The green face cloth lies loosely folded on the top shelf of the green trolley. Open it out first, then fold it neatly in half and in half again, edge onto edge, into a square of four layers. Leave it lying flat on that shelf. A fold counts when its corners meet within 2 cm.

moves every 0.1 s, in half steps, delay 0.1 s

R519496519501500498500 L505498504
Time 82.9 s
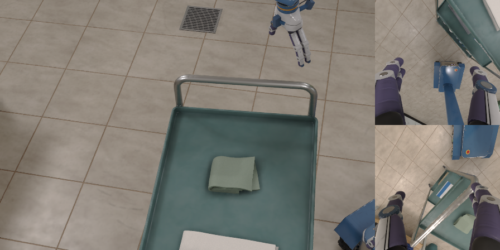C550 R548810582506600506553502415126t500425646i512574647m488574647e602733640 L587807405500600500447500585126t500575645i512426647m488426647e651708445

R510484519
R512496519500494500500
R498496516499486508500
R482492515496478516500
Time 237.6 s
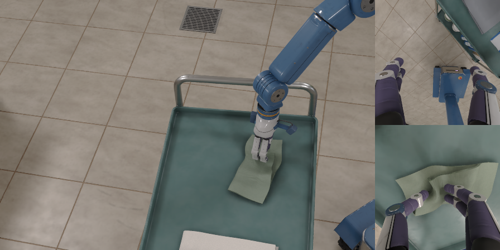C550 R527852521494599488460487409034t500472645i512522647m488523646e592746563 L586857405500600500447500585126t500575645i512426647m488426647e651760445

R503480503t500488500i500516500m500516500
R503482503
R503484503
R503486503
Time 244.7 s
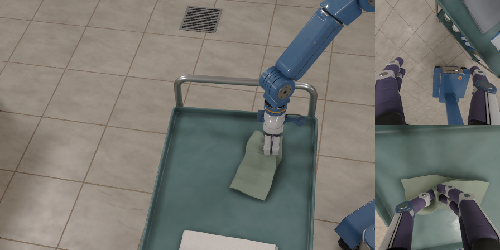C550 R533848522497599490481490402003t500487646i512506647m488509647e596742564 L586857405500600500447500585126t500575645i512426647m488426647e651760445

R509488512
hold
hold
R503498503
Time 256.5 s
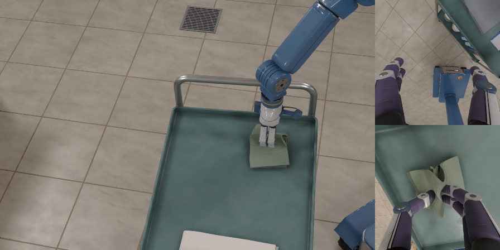C550 R531848530498600495474495404009t500488644i512513645m488514646e594742569 L586857405500600500447500585126t500575645i512426647m488426647e651760445

hold
R502494505
hold
hold
hold
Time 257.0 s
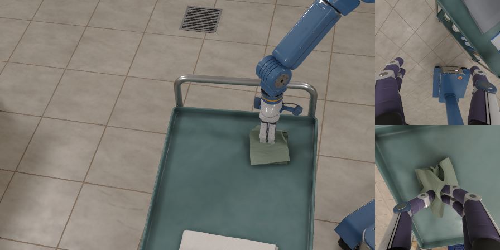C550 R531845530498600495474495404008t500488644i512513646m488514646e595741570 L586857405500600500447500585126t500575645i512426647m488426647e651760445

R499488504509496499500
R494478504518490498500t500509497m500492498
R490474505525484496500m500493498
R487472506527482495500
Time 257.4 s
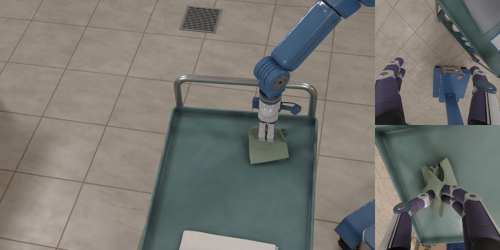C550 R530842530499600503479503402009t500487644i512512645m488513646e596741567 L586857405500600500447500585126t500575645i512426647m488426647e651760445

R487474506529480496500m500493498
R489478507528478499500
R487486506525476501500
R487490508525476502500
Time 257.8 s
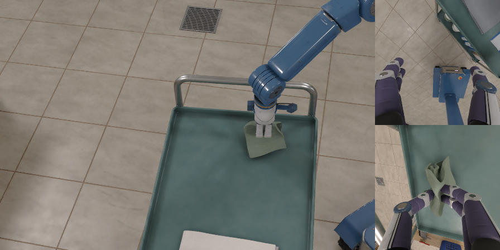C550 R527837532499597523494523403008t500487645i512512645m488513646e595744557 L586857405500600500447500585126t500575645i512426647m488426647e651760445

R487492508526476503500
R487492508526474503500
R489494507525474502500
R487494506525474502500
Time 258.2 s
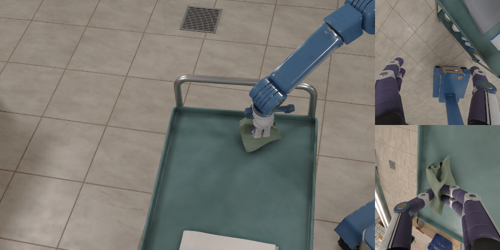C550 R523836533492591541512541410008t500487645i512512645m488512646e595748550 L586857405500600500447500585126t500575645i512426647m488426647e651760445

R489494507526476505500
R489496507525476507500
R490498505524476509500
R492500505526478511500
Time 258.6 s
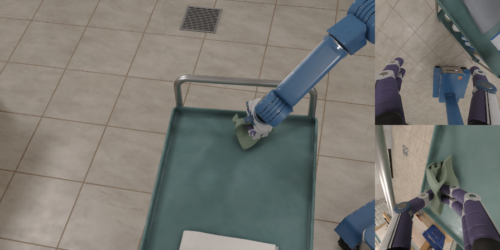C550 R519835534480582554525557422008t500487645i512511645m488512646e596750544 L586857405500600500447500585126t500575645i512426647m488426647e651760445

R494502504526478511500
R492502504524478511500
R494502504522482510500
R497500503516486508500
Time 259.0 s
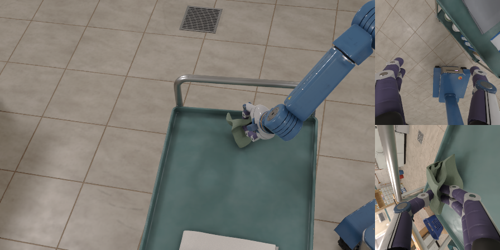C550 R516835535465569564531572439008t500487645i512511645m488512646e599752539 L586857405500600500447500585126t500575645i512426647m488426647e651760445

R501500503509492505500i500495499
R503498503m500494498
hold
hold
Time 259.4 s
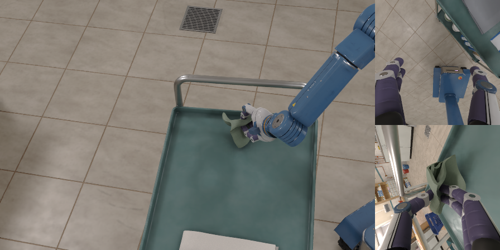C550 R516835535460564566532577445008t500486645i512511645m488512645e599753537 L586857405500600500447500585126t500575645i512426647m488426647e651760445

hold
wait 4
R510500489504500501500
R520502473506500502500
R526506465505498504500
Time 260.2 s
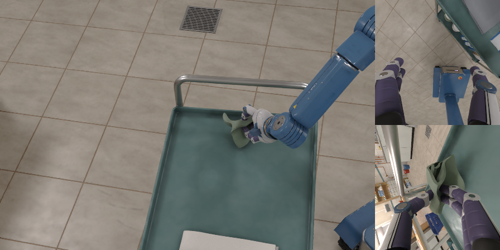C550 R517836533460563567532578446008t500486645i512511645m488512645e600753536 L586857405500600500447500585126t500575645i512426647m488426647e651760445

R527508461505498504500
R528512463505500504500
R527516465505500504500
R525520466504500501500
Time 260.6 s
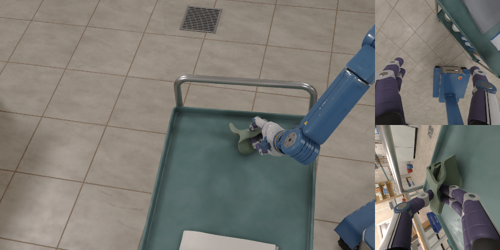C550 R522838525458559569529581449008t500486645i512511645m488512645e603757529 L586857405500600500447500585126t500575645i512426647m488426647e651760445

R524524468504500501500
R523528470
R521530471498498499500
R519532477495498496500
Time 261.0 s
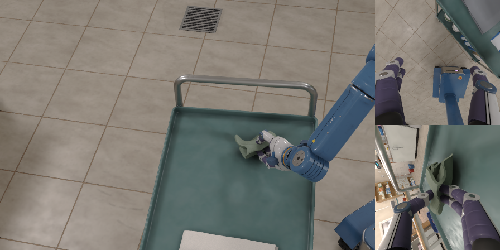C550 R526844518458557570529582451008t500486645i512511645m488512645e605762522 L586857405500600500447500585126t500575645i512426647m488426647e651760445

R518536479495500496500
R514532484494500498500
R513528488494500498500m500494498
R508514495
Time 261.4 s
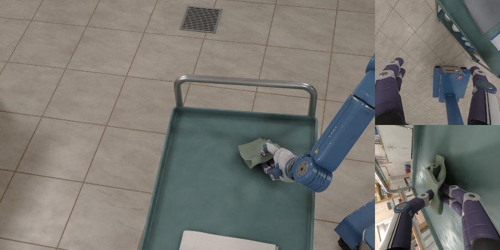C550 R528851513459561568530580448008t500486645i512511645m488512645e605767520 L586857405500600500447500585126t500575645i512426647m488426647e651760445

R506502500498498499500i500495498
R504498501
hold
hold
hold
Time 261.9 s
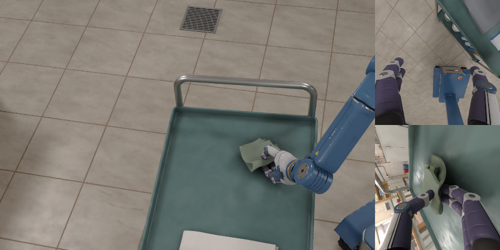C550 R529853513459561567531579447008t500487645i512511645m488512646e605768519 L586857405500600500447500585126t500575645i512426647m488426647e651760445

hold
R506498502498500499500t500508496i500496498m500495498
R506498502496500499500t500501498i500503500m500502500
R504498501497500497500t500492500i500510501m500509501
R504498499497498497500t500489501i500512502m500511501
R507496498494498498500t500489501i500511501m500510501
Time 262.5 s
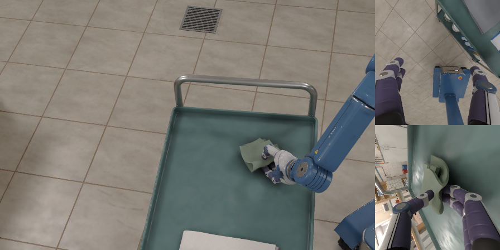C550 R529853513460563567532578445014t500484645i512515646m488515646e605767520 L586857405500600500447500585126t500575645i512426647m488426647e651760445

R508494496491500497500t500494500i500505500m500505500
R509494493491500495500t500498500
R512494490491498495500
R514492484488500493500
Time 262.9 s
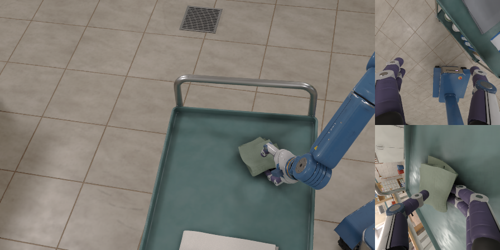C550 R530853512462567563534574442033t500474645i512524646m488524647e606765520 L586857405500600500447500585126t500575645i512426647m488426647e651760445

R516488480486500491500
R518482481483500489500
R516476485481498489500t500494500i500506500m500506500
R509468493477498487500t500493500i500507500m500507500
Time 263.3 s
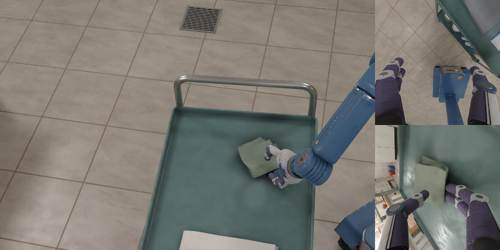C550 R532851507466576556538565435033t500475645i512524646m488524646e608762521 L586857405500600500447500585126t500575645i512426647m488426647e651760445

R504464501475500487500
R502462507474500484500
R502462511474500484500
R501466522474500484500
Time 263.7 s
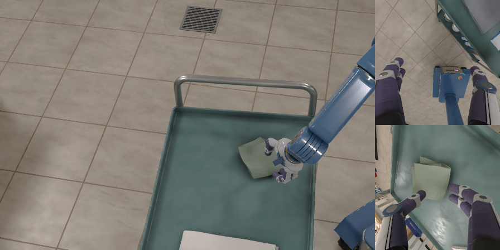C550 R533845506474587541544549425046t500468645i512531646m488531647e608753527 L586857405500600500447500585126t500575645i512426647m488426647e651760445

R499474532472500484500
R500482542473500482500
R499486551472500484500
R497488554474500484500
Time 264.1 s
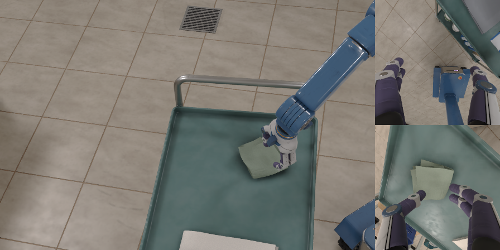C550 R533839511486596522549526417046t500468645i512531646m488531647e605744541 L586857405500600500447500585126t500575645i512426647m488426647e651760445

R498488552476500485500
R499490544479500488500
R500494534484500490500
R501496520491500495500
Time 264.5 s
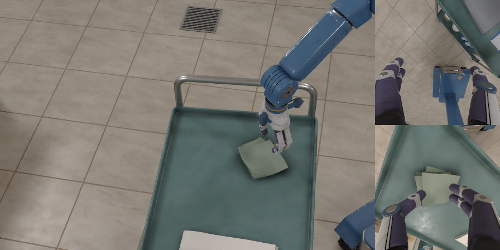C550 R532837521497600503551505414046t500468645i512531646m488531647e600740558 L586857405500600500447500585126t500575645i512426647m488426647e651760445

R504498508
hold
hold
R503500503t500494500i500506500m500506500
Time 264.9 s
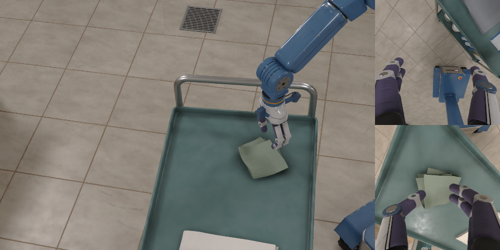C550 R532837523499600499551500414046t500468645i512531646m488531647e599740562 L586857405500600500447500585126t500575645i512426647m488426647e651760445

R504504501498502499500t500482500i500518500m500518500
R504506501498504499500t500471500i500529500m500529500
R504506501498504499500t500469500i500528500m500532500
R504506501i500521499
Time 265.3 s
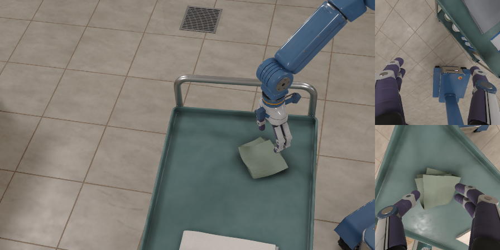C550 R532838523499600499550499413080t500451646i512547647m488548647e598740562 L586857405500600500447500585126t500575645i512426647m488426647e651760445

R504506501498504499500i500512499
R502506501t500496499
R502506501498504499500i500503500
R504506501t500499500
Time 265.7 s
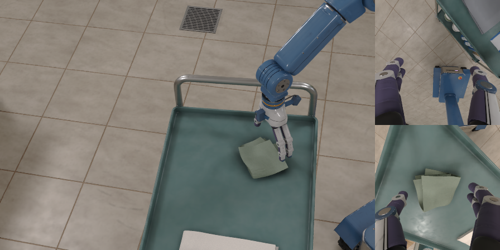C550 R532840523500600498548498412122t500430646i512569646m488569647e597741562 L586857405500600500447500585126t500575645i512426647m488426647e651760445

R504504501498504499500
R504504501
R504506501498504499500
R504506501
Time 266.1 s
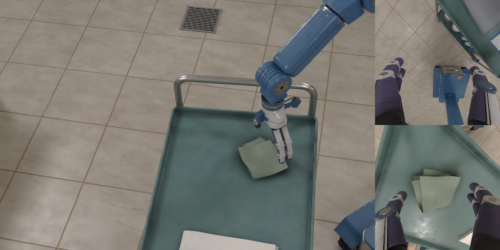C550 R532842522501600496546496411124t500429646i512570646m488569647e597742562 L586857405500600500447500585126t500575645i512426647m488426647e651760445

R504506501498502499500
R504506501498504499500
R504506501498504499500
R502506501498504499500
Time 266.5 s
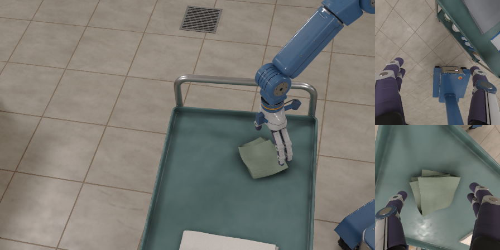C550 R532843522501600495544495410124t500429646i512570647m488569647e596742562 L586857405500600500447500585126t500575645i512426647m488426647e651760445

R502504501
R503504503498504499500
R503506503
R504506501498504499500
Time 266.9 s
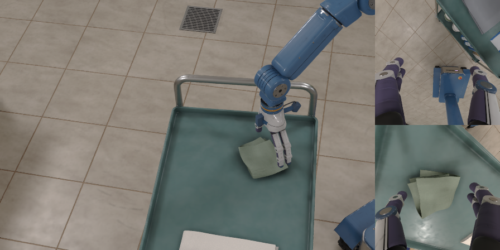C550 R532845521502600494542494409124t500429646i512570647m488569647e595743562 L586857405500600500447500585126t500575645i512426647m488426647e651760445

R504506501
R504510501
R503514503
R503518503
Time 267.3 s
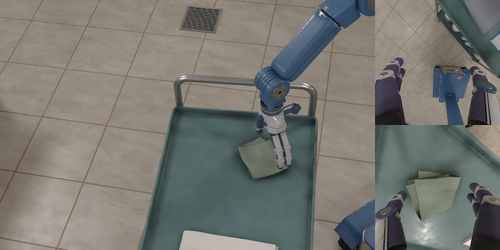C550 R532847521502600493540493409124t500429646i512570647m488569647e594744561 L586857405500600500447500585126t500575645i512426647m488426647e651760445

R503520503
R503520503
R501518503
R503518503
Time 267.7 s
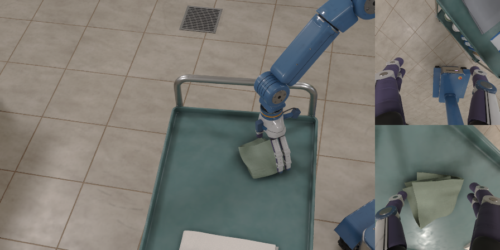C550 R532851521502600493540493409124t500429646i512570647m488569647e593746561 L586857405500600500447500585126t500575645i512426647m488426647e651760445

R503514503t500502500i500499500
R502508505t500505501i500497501m500498501
R504502508500502500500t500504500i500495500m500496500
R506498506500506500500t500502500i500498500m500499500
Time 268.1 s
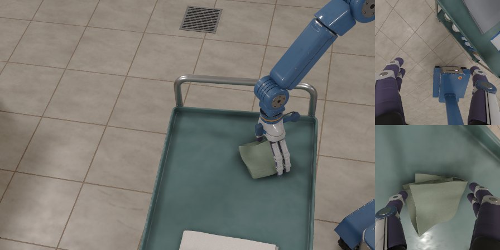C550 R532855521502600493540493409121t500431646i512569647m488569647e592747560 L586857405500600500447500585126t500575645i512426647m488426647e651760445

R509498505500510500500t500505501i500496501m500496501
R509500503502512501500t500503500i500497500m500497500
R510500502502512501500i500496499m500497499
R511500500502510501500t500502499i500497499m500498499
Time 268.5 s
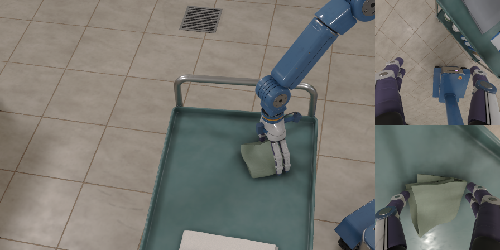C550 R533855522502600494535493406112t500435646i512565647m488565648e592747560 L586857405500600500447500585126t500575645i512426647m488426647e651760445

R511500500500510500500t500502499i500497499m500497499
R508498501499508502500t500503500i500498500
Rt500503501i500496501m500497501
R503498503500500500500t500509502i500492501m500494501
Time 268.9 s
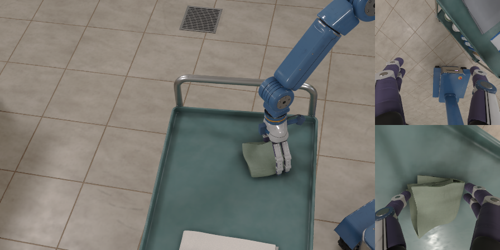C550 R535855521501600494528494404106t500437645i512560646m488561647e593746559 L586857405500600500447500585126t500575645i512426647m488426647e651760445

Rt500512501i500489501m500491501
hold
Rt500505500i500495500
Rt500501500
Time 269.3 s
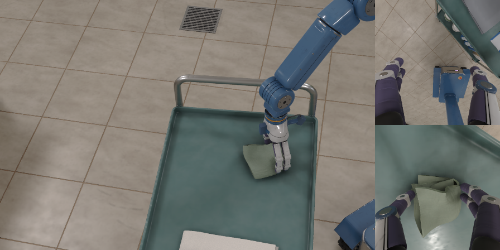C550 R535855521501600494528494404088t500447647i512552647m488553648e593746559 L586857405500600500447500585126t500575645i512426647m488426647e651760445

hold
Rt500500499m500499499
hold
R503492503
R503482503i500498500
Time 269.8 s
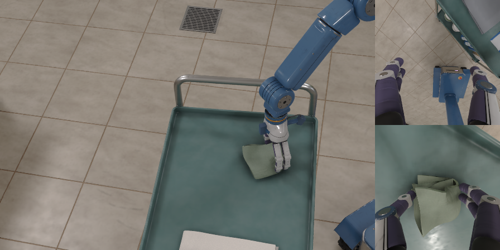C550 R535855521501600494528494404086t500448646i512550647m488551647e593746559 L586857405500600500447500585126t500575645i512426647m488426647e651760445

R503472503m500499500
R503462503
R503456503
R503456503t500506500i500495500m500495500
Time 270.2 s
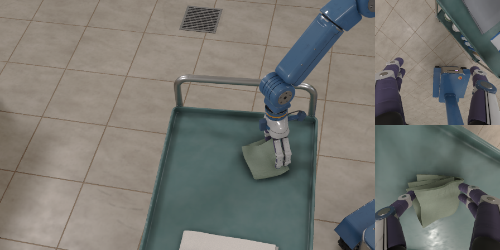C550 R535850521501600494528494404085t500448646i512549647m488550647e595743561 L586857405500600500447500585126t500575645i512426647m488426647e651760445

R505470504498500499500t500512500i500489500m500489500
R509488505498498499500t500511500i500489500m500489500
R511498506496498499500t500508500i500489500m500488500
R511500506496498499500t500505500i500488500m500488500
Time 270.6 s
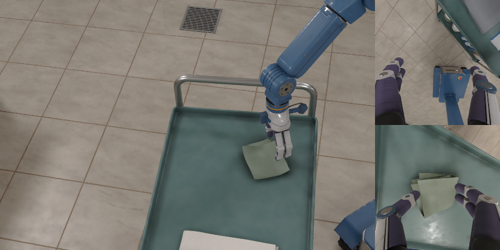C550 R535844521501600493529493405066t500457646i512540647m488542647e597741562 L586857405500600500447500585126t500575645i512426647m488426647e651760445

R512498507496498499500t500511500i500495500m500490500
R512496507496498499500i500494500m500495500
R511496506496498499500t500505500m500497500
R511498506496498499500t500501499i500497499m500497499
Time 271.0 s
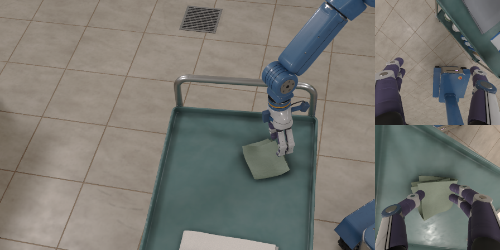C550 R537844522502599490530490405046t500468646i512531647m488530647e598740565 L586857405500600500447500585126t500575645i512426647m488426647e651760445

R511498506496498499500t500505499i500495499m500494499
R511498506496498499500t500502500i500499500m500499500
R512498507496498499500i500501500
R512498507496496499500
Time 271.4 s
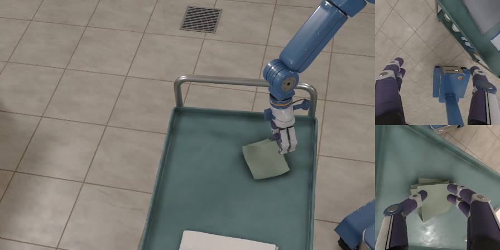C550 R539844522504599487532487406038t500472645i512527646m488526646e598739567 L586857405500600500447500585126t500575645i512426647m488426647e651760445

R511498506496496499500i500501500
R511498506496498499500
R511498506496498499500
R511496506496498499500
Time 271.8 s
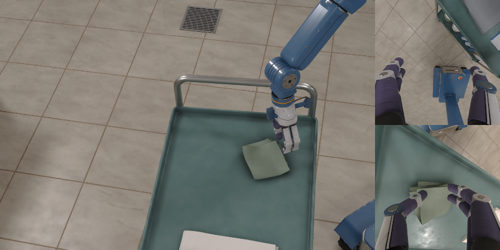C550 R541844523505599484534483407040t500471645i512528647m488528647e598738570 L586857405500600500447500585126t500575645i512426647m488426647e651760445

R512496509496498499500
R512498509496498499500
R511498506496498499500
R511498506
